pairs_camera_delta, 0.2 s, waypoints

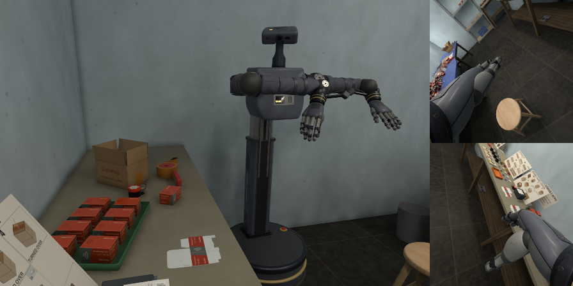R 399 -26 1132, -5 98 17, -46 13 -88, 96, tips 15 -12 123, 21 106 124, 4 106 125, -12 107 122, -28 104 102. L 747 -64 1322, -1 98 19, -11 -19 97, 29, tips 56 -104 74, 27 -144 97, 5 -153 102, -17 -145 97, -40 -124 84. Base. Camera 1320, 1 -97 -25

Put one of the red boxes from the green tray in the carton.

R: position x=+0 y=+0 z=+0 index index_x=+0 index_y=+0 index_z=+0 middle middle_x=+0 middle_y=+0 middle_z=+0 ring ring_x=+0 ring_y=+0 ring_z=+0 little little_x=+0 little_y=+1 little_z=+0 | L: position x=-1 y=+0 z=-1 grip=+1 thumb thumb_x=+0 thumb_y=+0 thumb_z=+0 middle middle_x=+0 middle_y=+0 middle_z=+0 ring ring_x=+0 ring_y=+0 ring_z=+0 little little_x=+0 little_y=+0 little_z=+1 | base forward=+0 left=+0 turn_left=+0.1
